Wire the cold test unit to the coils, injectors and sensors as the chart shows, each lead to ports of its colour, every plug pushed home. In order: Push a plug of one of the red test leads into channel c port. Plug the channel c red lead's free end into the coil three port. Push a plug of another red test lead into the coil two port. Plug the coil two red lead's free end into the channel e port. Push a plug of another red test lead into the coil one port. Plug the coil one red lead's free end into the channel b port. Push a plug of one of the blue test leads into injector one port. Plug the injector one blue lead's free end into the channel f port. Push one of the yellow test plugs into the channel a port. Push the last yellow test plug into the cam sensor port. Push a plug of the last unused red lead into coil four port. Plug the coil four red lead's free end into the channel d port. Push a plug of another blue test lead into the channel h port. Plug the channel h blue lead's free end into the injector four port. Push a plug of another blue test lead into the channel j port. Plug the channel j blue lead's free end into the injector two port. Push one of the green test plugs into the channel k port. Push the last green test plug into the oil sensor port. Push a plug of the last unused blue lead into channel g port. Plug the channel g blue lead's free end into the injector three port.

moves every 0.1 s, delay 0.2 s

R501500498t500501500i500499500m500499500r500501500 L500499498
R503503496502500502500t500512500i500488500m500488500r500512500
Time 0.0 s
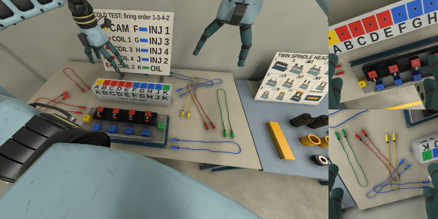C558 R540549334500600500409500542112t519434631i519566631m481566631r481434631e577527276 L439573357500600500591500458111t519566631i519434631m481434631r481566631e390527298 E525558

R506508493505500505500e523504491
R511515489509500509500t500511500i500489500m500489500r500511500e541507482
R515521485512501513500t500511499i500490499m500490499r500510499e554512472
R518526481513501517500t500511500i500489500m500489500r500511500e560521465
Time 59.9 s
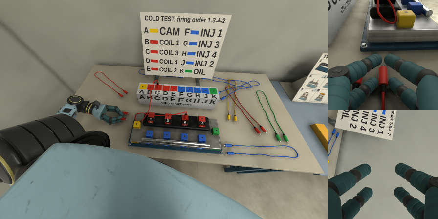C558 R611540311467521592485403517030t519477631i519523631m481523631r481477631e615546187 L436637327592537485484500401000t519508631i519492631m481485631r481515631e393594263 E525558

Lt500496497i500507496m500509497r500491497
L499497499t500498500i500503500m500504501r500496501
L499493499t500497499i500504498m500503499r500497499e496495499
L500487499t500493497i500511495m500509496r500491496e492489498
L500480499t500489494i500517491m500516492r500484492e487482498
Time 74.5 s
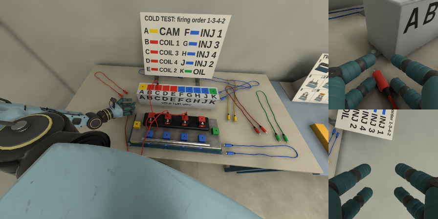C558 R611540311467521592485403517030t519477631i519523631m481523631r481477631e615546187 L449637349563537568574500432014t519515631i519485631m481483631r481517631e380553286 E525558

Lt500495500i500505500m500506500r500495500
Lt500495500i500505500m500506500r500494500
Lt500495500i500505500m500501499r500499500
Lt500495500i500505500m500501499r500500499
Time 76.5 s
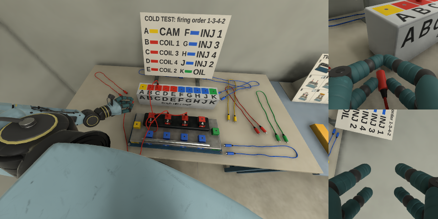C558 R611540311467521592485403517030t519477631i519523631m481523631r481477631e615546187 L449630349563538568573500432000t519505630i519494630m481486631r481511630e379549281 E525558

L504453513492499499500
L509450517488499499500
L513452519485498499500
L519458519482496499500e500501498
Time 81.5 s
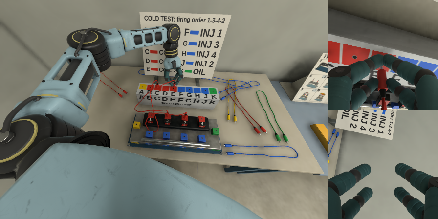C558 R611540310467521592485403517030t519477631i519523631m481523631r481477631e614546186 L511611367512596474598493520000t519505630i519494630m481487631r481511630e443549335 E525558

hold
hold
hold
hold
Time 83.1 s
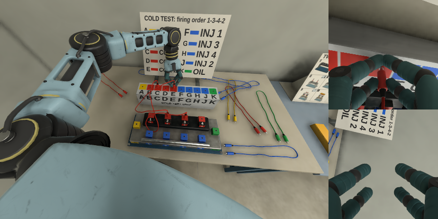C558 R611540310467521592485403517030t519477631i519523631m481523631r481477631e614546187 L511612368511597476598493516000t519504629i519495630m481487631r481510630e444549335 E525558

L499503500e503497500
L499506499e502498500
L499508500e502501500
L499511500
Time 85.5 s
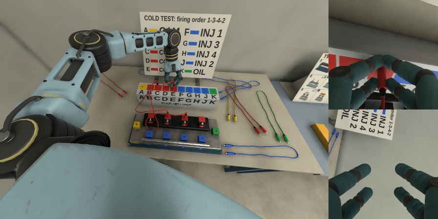C558 R611540310467521592485403517030t519477631i519523631m481523631r481477631e614546186 L511613367511597477598493516000t519506629i519495629m481486631r481511630e444549335 E525558

hold
Lm500496500r500504500
Lm500499500
L497490501m500501500r500499500
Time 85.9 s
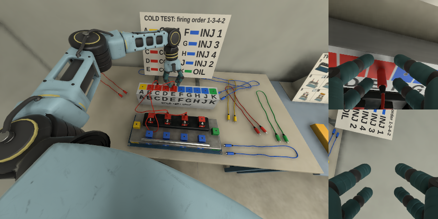C558 R611540310467521592485403517030t519477631i519523631m481523631r481477631e614546186 L511613368511597477598493516027t519522631i519478631m481476631r481524631e444549335 E525558

L495475505
L494462509
L493455511
L494451510
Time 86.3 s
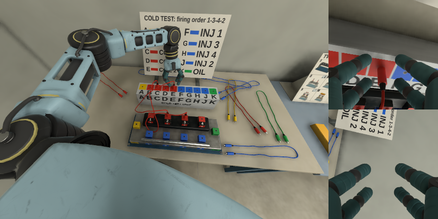C558 R611540310467521592485403517030t519477631i519523631m481523631r481477631e614546186 L510608369511597477598493516029t519523631i519477631m481477631r481523631e443547335 E525558

L495447507
L496444505e511474497
L496442504e513474496
L497453502
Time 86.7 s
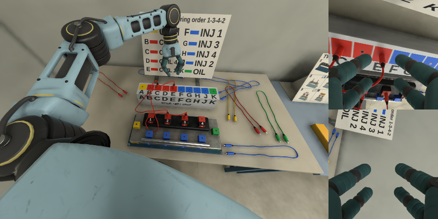C558 R611540310467521592485403517030t519477631i519523631m481523631r481477631e614546186 L509592372511597477598493517029t519523631i519477631m481477631r481523631e445540334 E525558

L498471500
hold
hold
hold
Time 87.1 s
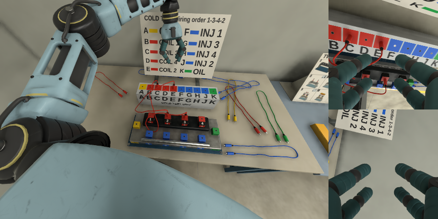C558 R611540310467521592485403517030t519477631i519523631m481523631r481477631e614546186 L508577373511597477598493517029t519523631i519477631m481477631r481523631e447535333 E525558

hold
B500501499
B497507494
B493518485
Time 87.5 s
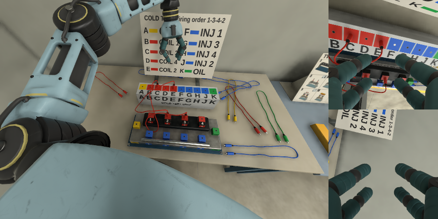C558 R611540310467521592485403517030t519477631i519523631m481523631r481477631e614546186 L508577373511597477598493516029t519523631i519477631m481477631r481523631e447535333 E525558

B489530475
B486541467
B483549460
L497500500 B481556454
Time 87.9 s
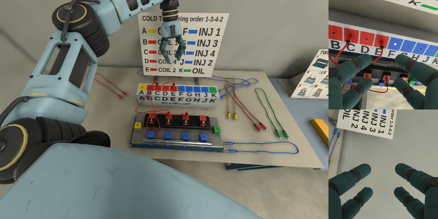C558 R610540310467521592485403517030t519477631i519523631m481523631r481477631e609546185 L507577373511597477598493516029t519523631i519477631m481477631r481523631e444534334 E525558

B480559451
B480560450
B481558452
B482554455
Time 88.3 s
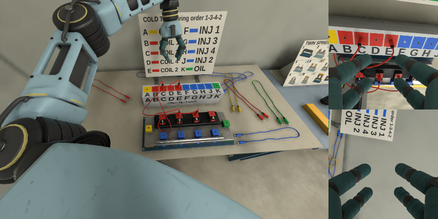C558 R611540310467521592485403517030t519477631i519523631m481523631r481477631e610546185 L508577373511597477598493516029t519523631i519477631m481477631r481523631e446535334 E525558

B484547461
B487538468
B491527477
B494515487
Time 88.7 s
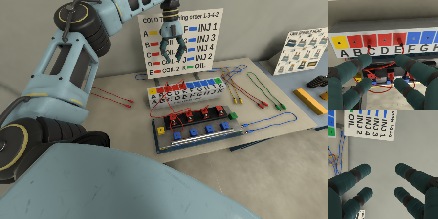C558 R611539310467521592484403517030t519477631i519523631m481523631r481477631e613546186 L509577374511597477598493516029t519523631i519477631m481477631r481523631e448535334 E525558

hold
hold
hold
hold
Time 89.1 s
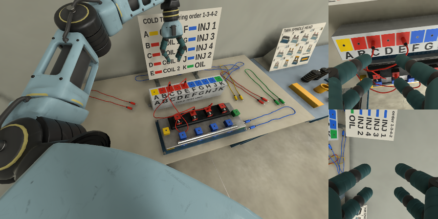C558 R612540310467521592485403517030t519477631i519523631m481523631r481477631e615546186 L509577373511597477598493516029t519523631i519477631m481477631r481523631e449535333 E525558

hold
L495496499499501497500
L494493498497502494500
L491493497495504490500
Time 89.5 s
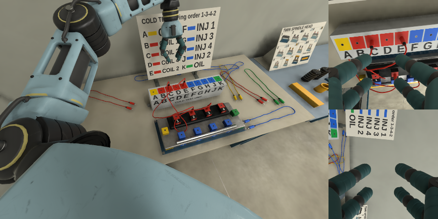C558 R611540310467521592485403517030t519477631i519523631m481523631r481477631e614546186 L508577373511597477598493516029t519523631i519477631m481477631r481523631e447535333 E525558

L487495497494505485500
L484498496493506481500
L481501495493507479500
L481503494494507478500
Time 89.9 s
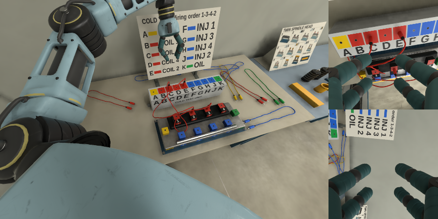C558 R611540310467521592485403517030t519477631i519523631m481523631r481477631e614546186 L505575373522593471597481513029t519523631i519477631m481477631r481523631e440537333 E525558

L481505493495507477500
L481505492496507476500
L480506491497506476500
L480506491498506476500
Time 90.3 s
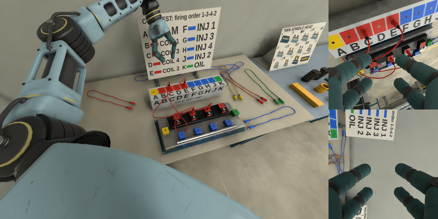C558 R611540310467521592485403517030t519477631i519523631m481523631r481477631e614546186 L500576371542583462590458507029t519523631i519477631m481477631r481523631e428543332 E525558

L479507490500506476500
L479508489502506476500
L479509489504505476500
L479510490505505476500e470514482
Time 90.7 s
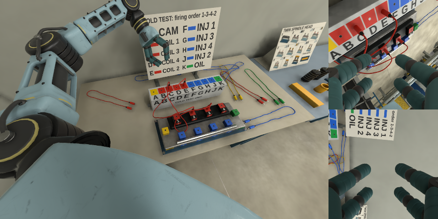C558 R611540310467521592485403517030t519477631i519523631m481523631r481477631e614546186 L495578368560568457575434501029t519523631i519477631m481477631r481523631e416550328 E525558

L478511490506505477500e472512481
L477512490508505477500e474509481
L476513490510504478500
L476513491512503479500
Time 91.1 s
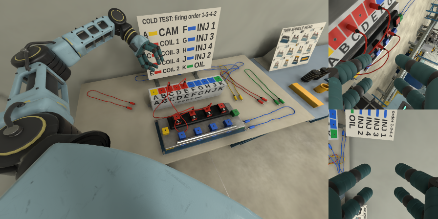C558 R611540310467521592485403517030t519477631i519523631m481523631r481477631e615546186 L487581364575550457552415491029t519523631i519477631m481477631r481523631e406555322 E525558

L476514491513503480500
L475516492515504481500
L475517493516504482500
L474517494517503483500
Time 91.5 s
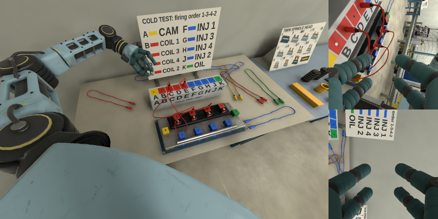C558 R611540310467521592485403517030t519477631i519523631m481523631r481477631e615546187 L480585362583538460532408478029t519523631i519477631m481477631r481523631e398557315 E525558

L474518495518503484500
L474519495520503485500
L475520495521503486500
L476521494521504488500
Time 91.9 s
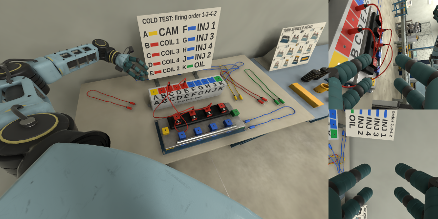C558 R611540310467521592485403517030t519477631i519523631m481523631r481477631e615546187 L472591360589528464512410459029t519523631i519477631m481477631r481523631e394558311 E525558

L476522493522504489500
L476522492522504490500
L477523491523504491500
L478523490523505492500
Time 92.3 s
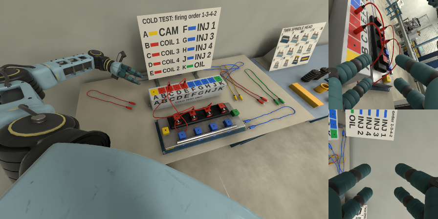C558 R611540310467521592485403517030t519477631i519523631m481523631r481477631e615546187 L464598359591524467498422438029t519523631i519477631m481477631r481523631e392560307 E525558

L479523490523506493500
L480524489523506494500
L480524489523506495500
L481525488524507496500
